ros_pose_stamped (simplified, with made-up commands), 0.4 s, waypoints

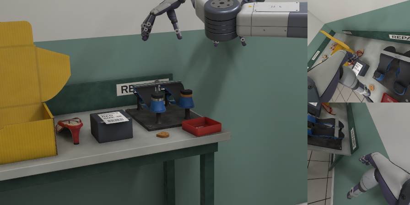R 389 -474 249, 0 0 -100, 100 0 0, 96, tips 15 -12 123, 21 106 124, 4 106 125, -13 107 122, -28 104 102. L 618 -99 325, 0 0 -100, -100 0 0, 96, tips 15 12 123, 21 -106 124, 4 -106 125, -13 -107 122, -28 -104 102. Base. Camera 391 1376 494, 17 -95 -26, -99 -17 -3
right_pose: {position: {x: 0.3887, y: -0.4738, z: 0.2490}, orientation: {x: -0.707, y: -0.707, z: -0.001, w: 0.000}}
right_gripper: {position: 0.0960}
right_thumb: {thumb_x: 0.0149, thumb_y: -0.0120, thumb_z: 0.1231}
right_index: {index_x: 0.0211, index_y: 0.1056, index_z: 0.1242}
right_middle: {middle_x: 0.0039, middle_y: 0.1063, middle_z: 0.1253}
right_ring: {ring_x: -0.0126, ring_y: 0.1067, ring_z: 0.1216}
right_little: {little_x: -0.0281, little_y: 0.1044, little_z: 0.1022}
left_pose: {position: {x: 0.6183, y: -0.0988, z: 0.3254}, orientation: {x: 0.708, y: -0.707, z: -0.001, w: 0.001}}
left_gripper: {position: 0.0960}
left_thumb: {thumb_x: 0.0151, thumb_y: 0.0120, thumb_z: 0.1231}
left_index: {index_x: 0.0211, index_y: -0.1057, index_z: 0.1242}
left_middle: {middle_x: 0.0040, middle_y: -0.1062, middle_z: 0.1253}
left_ring: {ring_x: -0.0125, ring_y: -0.1069, ring_z: 0.1216}
left_little: {little_x: -0.0281, little_y: -0.1044, little_z: 0.1022}
base: {forward: 0.0000, left: 0.0000, turn_left: 0.000}

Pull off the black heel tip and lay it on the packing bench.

right_pose: {position: {x: 0.3877, y: -0.4741, z: 0.2492}, orientation: {x: -0.707, y: -0.707, z: 0.000, w: 0.000}}
left_pose: {position: {x: 0.6172, y: -0.0992, z: 0.3260}, orientation: {x: 0.708, y: -0.707, z: 0.000, w: 0.000}}
base: {forward: 0.0295, left: 0.0179, turn_left: -0.068}
